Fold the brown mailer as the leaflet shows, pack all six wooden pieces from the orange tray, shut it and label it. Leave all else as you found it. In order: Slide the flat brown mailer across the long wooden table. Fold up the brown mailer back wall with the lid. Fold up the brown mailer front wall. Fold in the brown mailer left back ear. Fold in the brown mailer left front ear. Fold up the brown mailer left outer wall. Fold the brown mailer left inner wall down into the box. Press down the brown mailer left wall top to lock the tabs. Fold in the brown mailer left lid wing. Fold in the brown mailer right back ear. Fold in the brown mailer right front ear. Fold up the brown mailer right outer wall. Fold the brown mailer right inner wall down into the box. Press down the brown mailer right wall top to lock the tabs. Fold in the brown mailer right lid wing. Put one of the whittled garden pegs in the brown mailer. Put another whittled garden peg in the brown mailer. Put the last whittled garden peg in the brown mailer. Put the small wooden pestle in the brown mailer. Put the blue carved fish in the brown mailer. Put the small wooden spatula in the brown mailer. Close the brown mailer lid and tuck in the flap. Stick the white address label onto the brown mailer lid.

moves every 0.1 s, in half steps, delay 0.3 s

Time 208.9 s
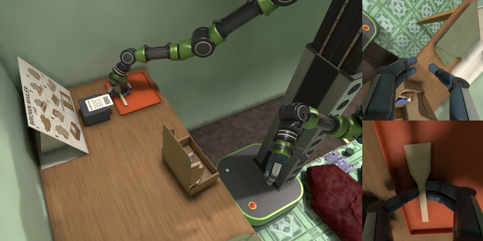C549 R433752514500600500588500548009t500486628i512512631m488512631e531671519 L586709376484591461466458416023t500521646i512480647m488480647e682693424

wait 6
R504492499
R504484499
R503472500
R503458500
R503436500
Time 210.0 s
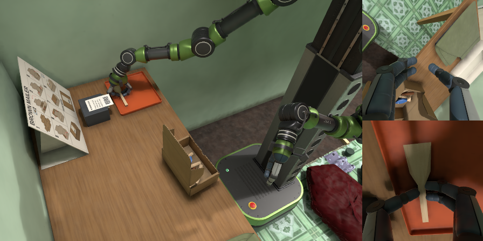C549 R433752514501600500588500548008t500486628i512512630m488512630e531671519 L586709376484591461466458416023t500521646i512480647m488480647e682693424

R508418497
R534416482500498500500
R564430465500494500500
R595454447498492501500
R615472437500490503500
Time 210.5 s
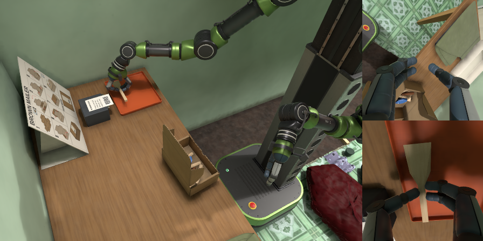C549 R434739513500600500588500548008t500487628i512512630m488512630e536675519 L586709376484591461466458416023t500521646i512480647m488480647e682693424

R625484430498490501500
R629490429498488501500
R629492429498488501500
R631494428498488501500
R629494429498488501500
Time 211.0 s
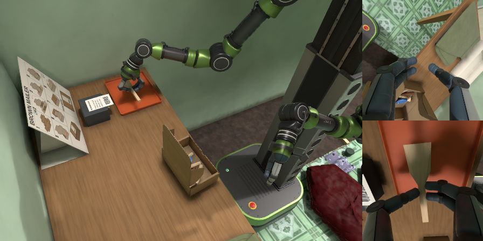C549 R455733501498600499585502553008t500487628i512512630m488512630e556689515 L586709376484591461466458416023t500521646i512480647m488480647e682693424

R629494429498490501500
R628494431497490502500
R629492432497490502500
R629492432497488502500
R629492432498488501500
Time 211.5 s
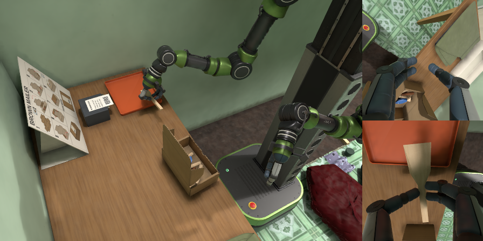C549 R480732486496600498580504560008t500487628i512512630m488512630e579697513 L586709376484591461466458416023t500521646i512480647m488480647e682693424

R628492431498488501500
R627492429498488501500
R625492427497488502500
R619494422497486502500
R598498408495480504500
